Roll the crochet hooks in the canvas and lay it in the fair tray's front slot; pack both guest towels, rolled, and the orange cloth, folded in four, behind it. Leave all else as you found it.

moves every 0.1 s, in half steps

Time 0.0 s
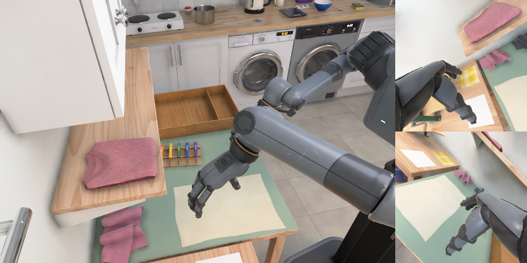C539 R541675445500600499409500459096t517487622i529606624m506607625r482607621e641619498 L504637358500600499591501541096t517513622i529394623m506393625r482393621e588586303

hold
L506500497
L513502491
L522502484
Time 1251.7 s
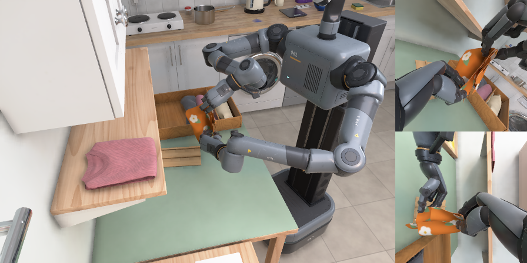C539 R502656477454576545430501428001t517540622i524557624m506558624r486543556e511637556 L506684471520534592598500479004t517462623i525442624m506441624r487460566e607659404

Lt500501501m500501501r500500501
Lt500497501i500504501m500504501
Lt500497500i500504500m500504500
Lt500495500i499505500m500506500
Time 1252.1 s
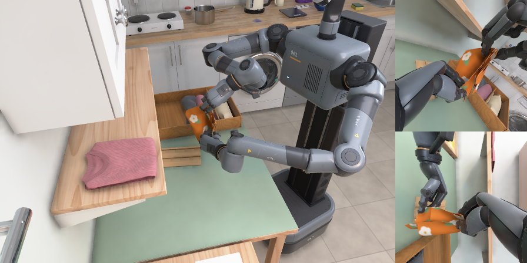C539 R502656477454576545430501428001t517540622i524557624m506558624r486543556e511637556 L506684471520534592598500479000t517460624i524445625m506445625r487460567e607659404

Lt500495500i499506500m500505500
Lt500495500i499506499m500505500
Lt500494499m500502499
Lt501490497i499507498m500504498r500500499
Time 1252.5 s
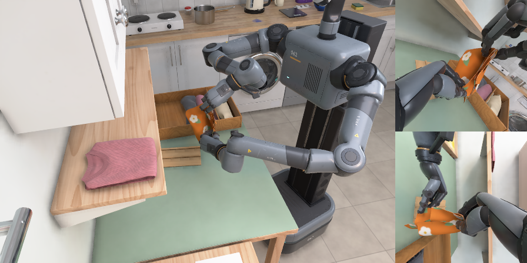C539 R502656477454576545430501428001t517540622i524557624m506558624r486543556e511637556 L506684471520534592598500479000t516460625i524446626m506448625r487460567e607659404

Lt502485495i499510497m500507497r500500497
Lt502483493i499511496m500508496
Lr500500497
Lt503482494r500500497
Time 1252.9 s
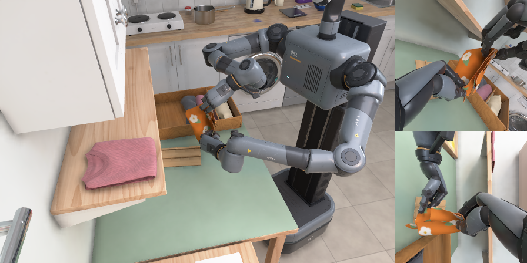C539 R502656477454576545430501428001t517540622i524558624m506558624r486543556e511637556 L506684471520534592598500479000t516459624i524447626m506450624r487460563e607659404

Lr500500497
Lr500500497
Lr500500497
hold
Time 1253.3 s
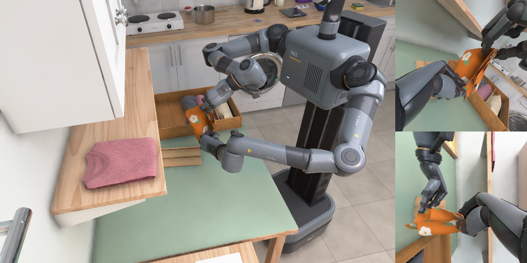C539 R502656477454576545430501428001t517540622i524558624m506558624r486543556e511637556 L506684471520534592598500479000t516458624i524446626m506450624r487460559e607659404

Lr500499498
hold
Lr500499499
Lr500499499
Lr500499499
Lr500499499
R500496500 L500496500e498490498
R500484500e500484500 L500484500e498478498
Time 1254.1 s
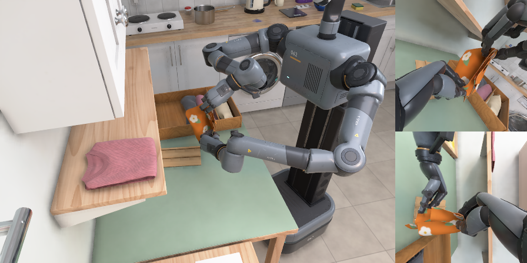C539 R502656477454576545430501428001t517540622i524558624m506558624r486543556e511636556 L506684471520534592598500479000t516458624i524446626m506450624r486457557e607658404

R500468500e500470500 L500468500e500466500
R502456502e500458498 L502456502e500458500
R502446502e500452498 L502446502e500452498
R500446500e500454498 L500448500e500452498
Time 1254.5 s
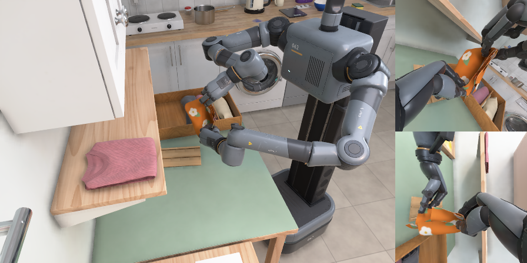C539 R502646478454576545430501428001t517540622i524557624m506558624r486543556e511628556 L506675471520534592598500479000t516458624i524446626m506450624r486457556e607649404

R500452500e500454498 L500452498e500454498
R500458500e500458498 L500458498e500458500
R500458500e500458498 L500458500e500458500
R500464500e500460500 L500466502e498462502
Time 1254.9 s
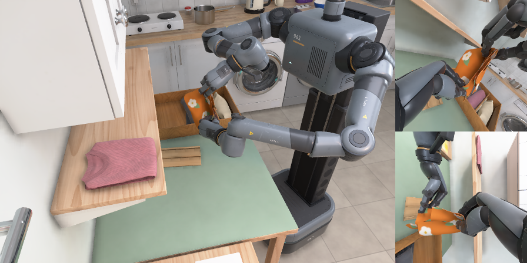C539 R502636477454576545430501428001t517540622i524557624m506558624r486543556e511618556 L506664471520534592598500479000t516458624i524446626m506450624r486457556e607639403

R500478500e500468502 L500480500e498470504
R500494500 L500494500
hold
R500500500
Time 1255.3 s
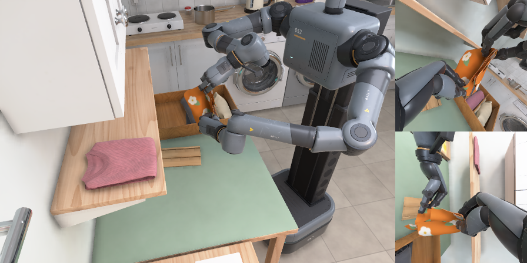C539 R502634477454576545430501428001t517540622i524557624m506558624r486543556e511614556 L506662471520534592598500479000t516458624i524446626m506450624r486457556e607635404

hold
hold
hold
hold
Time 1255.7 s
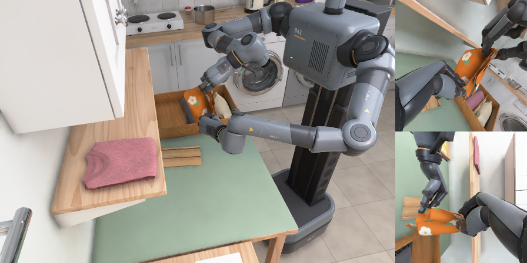C539 R502634477454576545430501428001t517540622i524557624m506558624r486543556e511614556 L506662471520534592598500479000t516458624i524446626m506450624r486457556e607635404

hold
hold
hold
hold
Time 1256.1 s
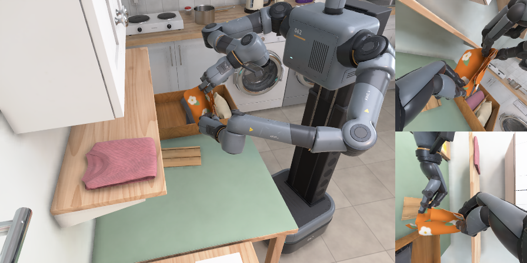C539 R502634477454576545430501428001t517540622i524557624m506558624r486543556e511614556 L505662471520534592598500479000t516458624i524446626m506450624r486457556e607635404

hold
hold
hold
hold
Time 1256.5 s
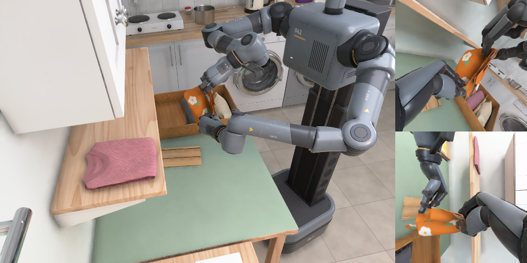C539 R502634477454576545430501428001t517540622i524557624m506558624r486543556e511614556 L505662471520534592598500479000t516458624i524446626m506450624r486457556e607635404

hold
hold
hold
hold
hold
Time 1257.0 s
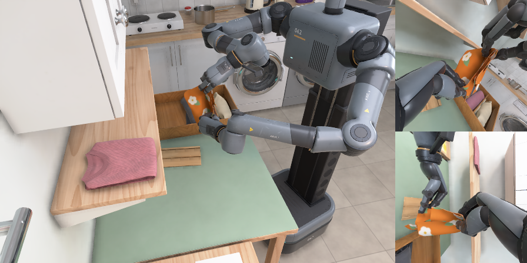C539 R502634477454576545430501428001t517540622i524557624m506558624r486543556e511614556 L505662471520534592598500479000t516458624i524446626m506450624r486457556e607635404

Rt501508498
Rt501505499i500496499m500498499r500499502 L502498500
Rt500497500i500501500m500502500r500499505e496484502
Rt500492501i500504500m500504501r500498509 L502496498498498500500
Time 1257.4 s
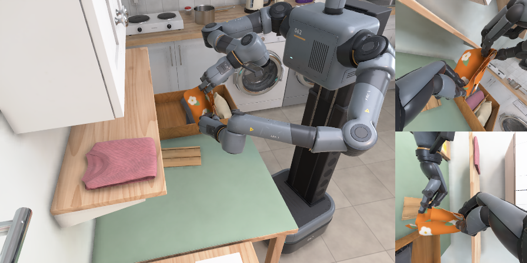C539 R502634477454576545430501428002t517540622i524558624m506558624r487542559e510613557 L506662471520534592598500479000t516458624i524446626m506450624r486457556e607635404

Rt500492501r500499508e496480502
R500498502t500492502i501506501m500505501r500499505 L502496498
Rt500495501i500504501e497482506 L502494498
Rt500495500i500505500m500505500e496478504 L502494498498500500500
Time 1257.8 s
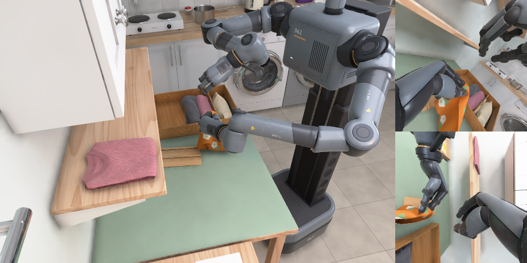C539 R502634478454576545430501428017t517530624i525564625m506564625r487540566e510609557 L506661470519535592598500480000t516458624i524446626m506450624r486457556e608635403

R500498500t500498500i500501500m500501500e496478504 L502494498
R500498502t500495500i500505500m500504500e498482502 L502492496
R500498502t500498500i500502500m500502500e498482502 L502492496498498500500
Rt500494500i501506500m500506500e498482502 L504492496
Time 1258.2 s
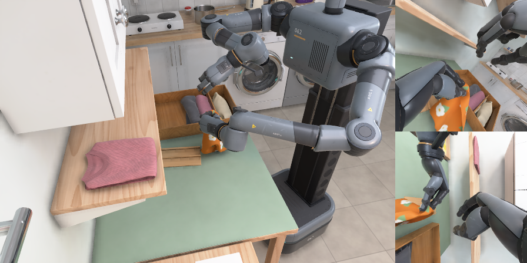C539 R502633478454576545430501428025t517526624i525568625m506568625r487540567e509605558 L506659469518537591598500480000t516458624i524446626m506450624r486457556e608633402

R500496502t500498500i500501500m500502500 L504492496
R498496504496502496500t500495500i500504500m500504500e499488512 L504490496498498500500
R496496504491502493500t500497500e500492518 L503490494494498501500
R493492509489504489500 L505488491490496501500
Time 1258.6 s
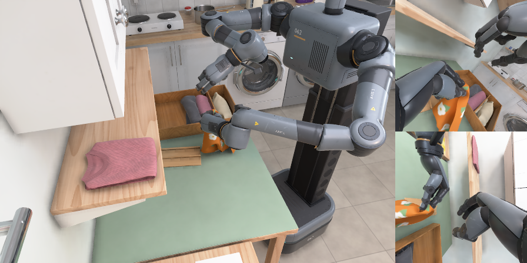C539 R502633478456579543430500429034t517522624i526572625m506572625r487540567e509602560 L507658468517539591598500482000t516458624i524446626m506450624r486457556e610631400

R490488515485504488500 L505484489490494501500
R486486520482504486500 L506482483488494501500
R484484522484504486500 L508482483488494501500
R480484524484504486500 L510478481490494503500
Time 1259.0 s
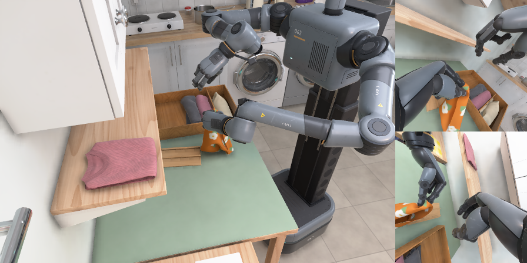C539 R499630482466588535427499431035t517521624i526573625m506573625r487540567e510603569 L508654465512547588599499486000t516458624i524446626m506450624r486457556e613626396

R481484526484504486500 L508476479490494503500
R483486526484504486500 L508476481488494501500
R485488526484506484500 L508476483488494501500
R488492523482506484500 L508478483488494501500
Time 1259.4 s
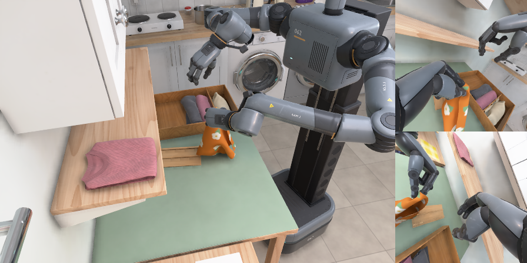C539 R496627487478595524425500434035t517521624i526573625m506573625r487540567e513602580 L510649460507554584600500491000t516458624i524446626m506450624r486457556e617619392

R490496521480504484500 L508478483488496501500e513464489
R492502521478504482500 L510476485490496499500e513460489
R494506523476504480500 L509476487490494499500
R494508523474502481500 L509478487488494499500
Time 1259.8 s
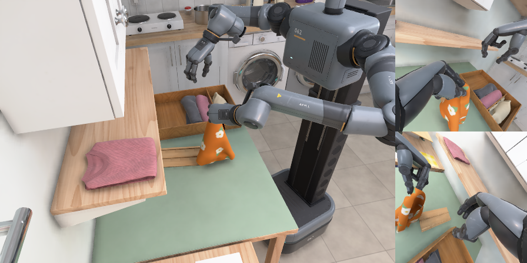C539 R494628491492599509423500436035t517521624i526573625m506573625r487540567e518603592 L512645456504561579600499495000t516458624i524446626m506450624r486457556e620611390

R492510521474502481500 L509474487488494499500
R494516519474504479500 L509474487488494499500
R494520519474504479500 L509474487488494501500
R494524519474504481500 L509474487488496501500
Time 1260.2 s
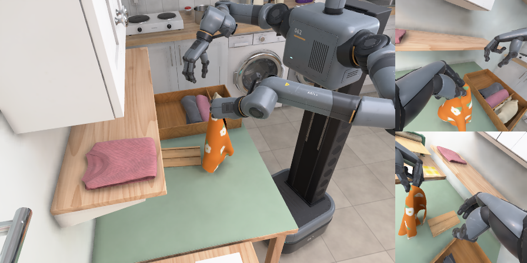C539 R494631495508599489421499438035t517521624i526573625m506573625r487540567e527602604 L513639453500568573600499500000t516458624i524446626m506450624r486457556e623604388

R494526519474504481500 L509474489488496499500
R494530519474502481500 L509472489488494499500
R494534519474502481500 L509470489490494499500
R496538519474504479500 L509470489490494499500
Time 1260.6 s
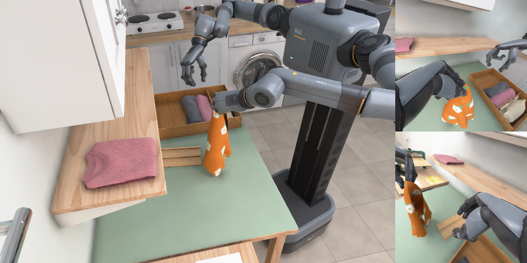C539 R493638498522592469420499440035t517521624i526573625m506573625r487540567e535601613 L515633451498574567600499504000t516458624i524446626m506450624r486457556e626599388

R496538517474504481500e529494527 L511472489488494499500
R495536515476504482500 L509474491488496501500
R495534515480502484500 L507476493490496501500
R497532510483502488500 L505480493494496499500
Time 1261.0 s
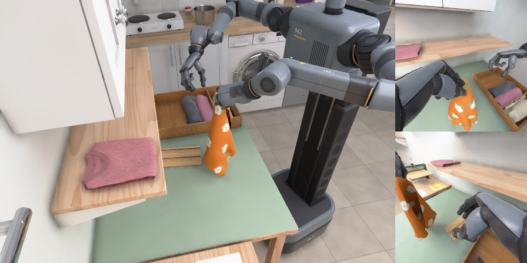C539 R492645501534581452418500442035t517521624i526573625m506573625r487540567e541601617 L517628448495580560600500508000t516458624i524446626m506450624r486457556e628594387

R497526508487502489500 L505484493494498499500
R499520506491502491500 L504488496
R498514504493502495500 L504490498498498500500
R500508502496500498500 L502496500498498500500
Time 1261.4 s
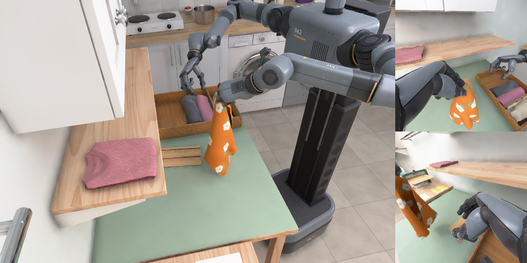C539 R492650502538575445418500443035t517521624i526573625m506573625r487540567e543604618 L518625447494581558599500510000t516458624i524446626m506450624r486457556e629592388

hold
R500498500 L500500500
hold
hold
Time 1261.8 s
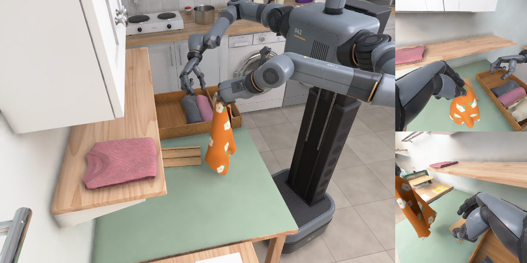C539 R492650502538574445418500443035t517521624i526573625m506573625r487540567e543605618 L518625447494582557599500510000t516458624i524446626m506450624r486457556e629592388

hold
hold
hold
hold
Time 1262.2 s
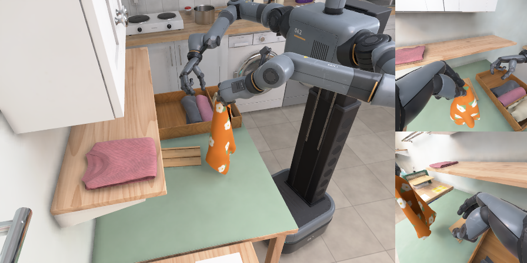C539 R492650502538574445418500443035t517521624i526573625m506573625r487540567e543605618 L518625447494582557599500510000t516458624i524446626m506450624r486457556e629592388

hold
hold
hold
hold
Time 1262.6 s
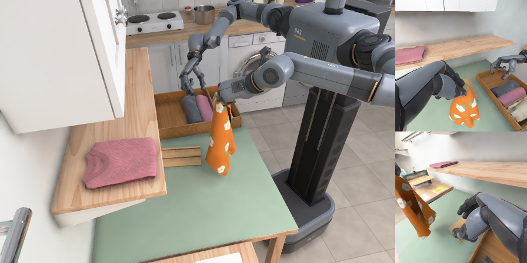C539 R492650502538574445418500443035t517521624i526573625m506573625r487540567e543605618 L518625447494582557599500510000t516458624i524446626m506450624r486457556e629592388

hold
hold
hold
hold
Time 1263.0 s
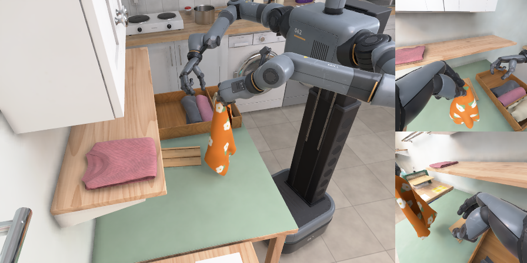C539 R492650502538574445418500443035t517521624i526573625m506573625r487540567e543605618 L518625447494582557599500510000t516458624i524446626m506450624r486457556e629592388

hold
hold
hold
hold
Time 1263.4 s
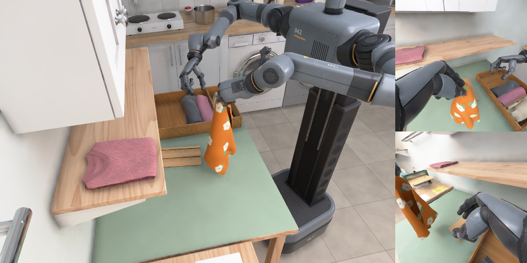C539 R492650502538574445418500443035t517521624i526573625m506573625r487540567e543605618 L518625447494582557599500510000t516458624i524446626m506450624r486457556e629592388

hold
L500500500496500500500
L500500498492500499500
L500498498490500499500
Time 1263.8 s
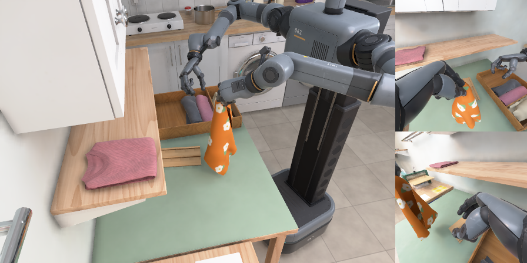C539 R492650502538574445418500443035t517521624i526573625m506573625r487540567e543605618 L518625447494583555599500510000t516458624i524446626m506450624r486457556e629592388

L500498498486500499500
L500498498482498498500
L500498498477498496500
L500498498474498497500
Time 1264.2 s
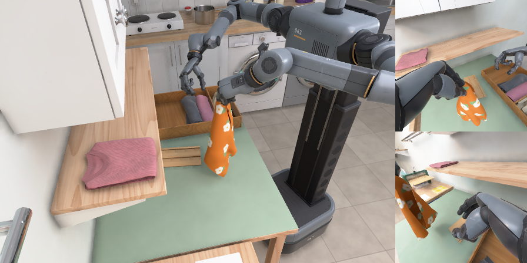C539 R492650502538574445418500443035t517521624i526573625m506573625r487540567e543605618 L518625446495590543599500511000t516458624i524446626m506450624r486457556e626590388

L498498496472498497500
L498498496470498497500
L498500496470498497500
L498498496470498497500e473482507
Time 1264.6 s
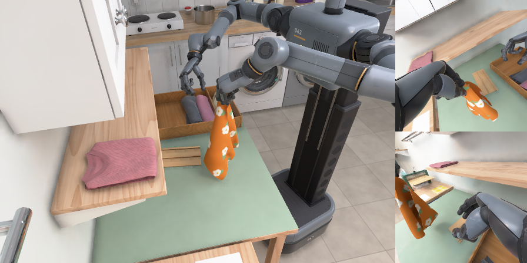C539 R492650502538574445418500443035t517521624i526573625m506573625r487540567e543605618 L517625444497598522599500513000t516458624i524446626m506450624r486457556e621588389

L500500498469498495500
L500500498469498495500
L498500500471498495500
L498498500471498495500
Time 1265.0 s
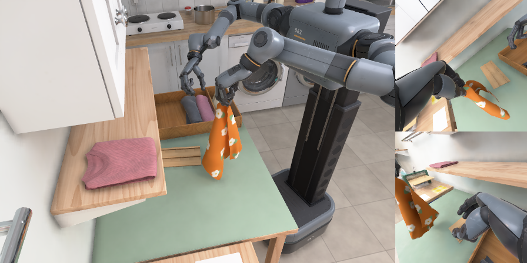C539 R492650502538574445418500443035t517521624i526573625m506573625r487540567e543605618 L517625443500600499599500515000t516458624i524446626m506450624r486457556e614585391

L498500498471498495500
L498500498471498495500
L498500498471498495500
L498500500474498497500
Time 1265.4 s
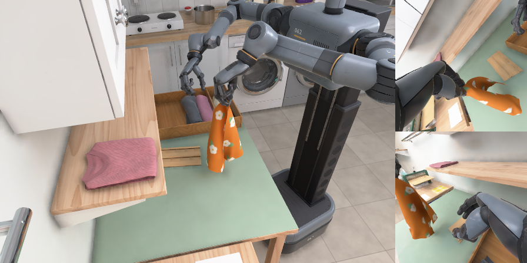C539 R492650502538574445418500443035t517521624i526573625m506573625r487540567e543605618 L517625442504597478599499516000t516458624i524446626m506451624r486457556e606583394

L498500500477498496500
L500502500479498496500
L500502500484498498500
L500500500488498499500
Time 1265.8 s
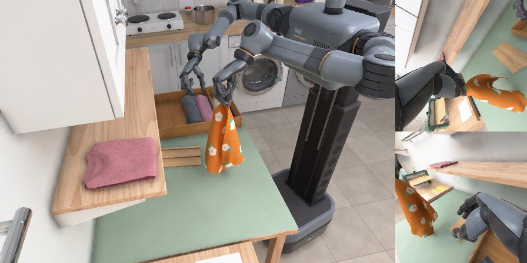C539 R492650502538574445418500443035t517521624i526573625m506573625r487540567e543605618 L517625441507593463598500518000t516458624i524446626m506451624r486457556e601582397

L500500500492498499500
hold
hold
hold
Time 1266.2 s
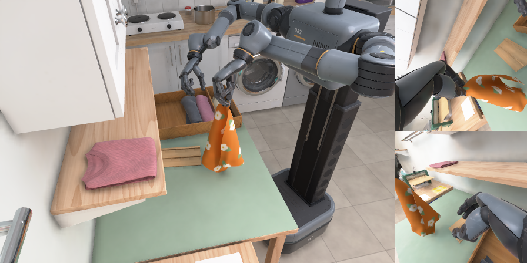C539 R492650502538574445418500443035t517521624i526573625m506573625r487540567e543605618 L516625441508591460598500519000t516458624i524446626m506451624r486457556e599581398

hold
hold
hold
hold
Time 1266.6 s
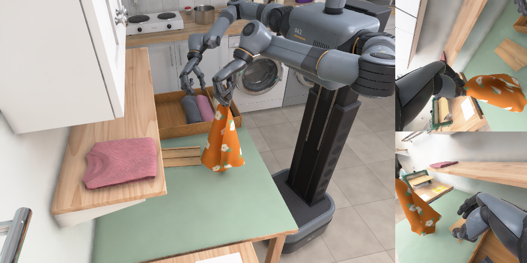C539 R492650502538574445418500443035t517521624i526573625m506573625r487540567e543605618 L517625441508591460598500519000t516458624i524446626m506451624r486457556e599581398

hold
hold
hold
hold
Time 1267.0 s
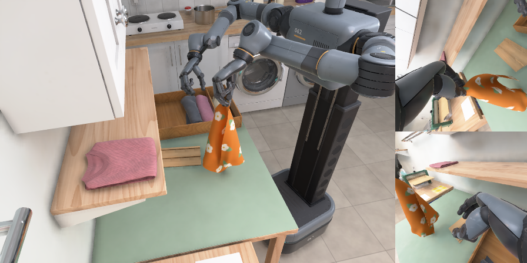C539 R492650502538574445418500443035t517521624i526573625m506573625r487540567e543605618 L517625441508591460598500519000t516458624i524446626m506451624r486457556e599581398

hold
hold
hold
hold
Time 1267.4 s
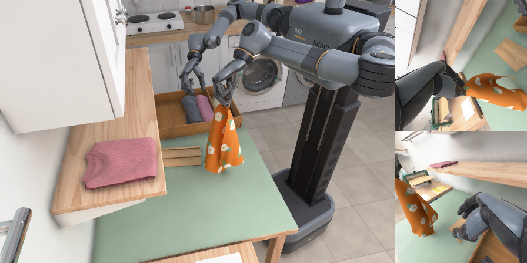C539 R492650502538574445418500443035t517521624i526573625m506573625r487540567e543605618 L516625441508591460598500519000t516458624i524446626m506451624r486457556e599581398

hold
hold
hold
hold
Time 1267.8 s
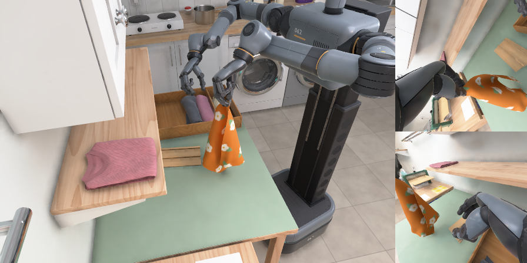C539 R492650502538574445418500443035t517521624i526573625m506573625r487540567e543605618 L517625441508591460598500519000t516458624i524446626m506451624r486457556e599581398

hold
hold
hold
hold
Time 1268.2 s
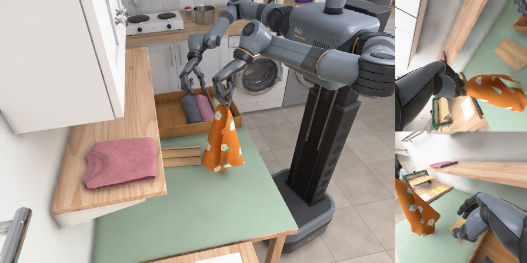C539 R492650502538574445418500443035t517521624i526573625m506573625r487540567e543605618 L516625441508591460598500519000t516458624i524446626m506451624r486457556e599581398

hold
hold
hold
hold
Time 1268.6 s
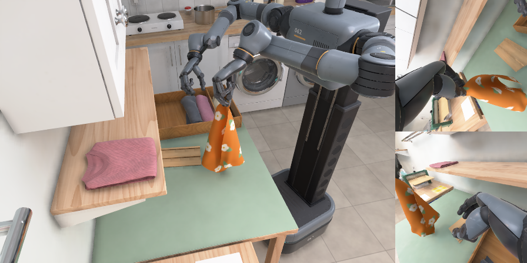C539 R492650502538574445418500443035t517521624i526573625m506573625r487540567e543605618 L516625441508591460598500519000t516458624i524446626m506451624r486457556e599581398

hold
hold
hold
hold
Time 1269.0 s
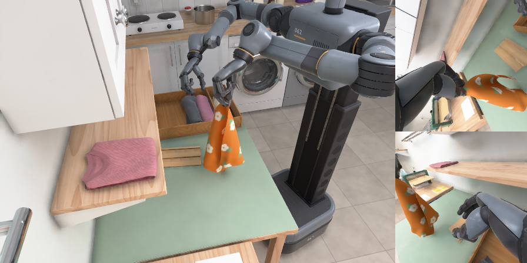C539 R492650502538574445418500443035t517521624i526573625m506573625r487540567e543605618 L516625441508591460598500519000t516458624i524446626m506451624r486457556e599581398

hold
hold
R504504498500504500500
R508506497498508498500
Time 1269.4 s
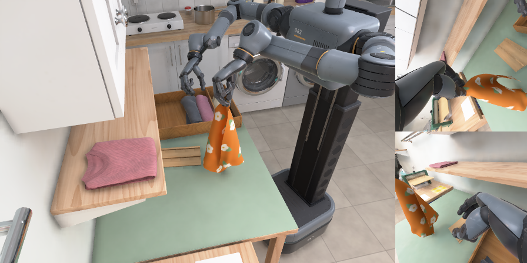C539 R492650502538574445418500443035t517521624i526573625m506573625r487540567e543605618 L516625441508591460598500519000t516458624i524446626m506451624r486457556e599581398

R514510497496512498500
R517514494496516498500
R523518492494522499500
R527520491492526499500
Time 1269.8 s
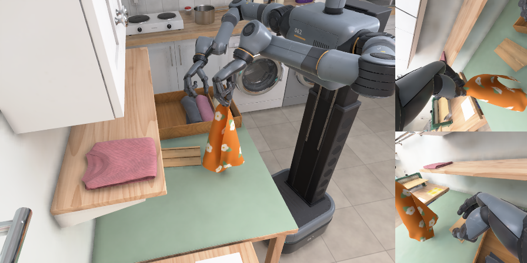C539 R496653500531572438411499455035t517521624i526573625m506573625r487540567e546608620 L517625441508591460598500519000t516458624i524446626m506451624r486457556e599581398

R531522489492530499500
R531526485490534499500
R530526483490536499500
R530524481490536499500
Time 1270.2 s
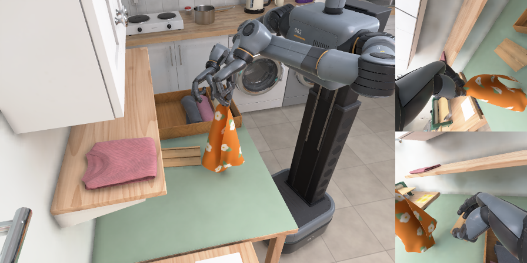C539 R502658497515567427402498478035t517521624i526573625m506573625r487540567e560636617 L516625441508591460598500519000t516458624i524446626m506451624r486457556e599581398

R530526477490536499500
R530526475490536499500e580594437
R526524475490536499500
R523524473490536499500
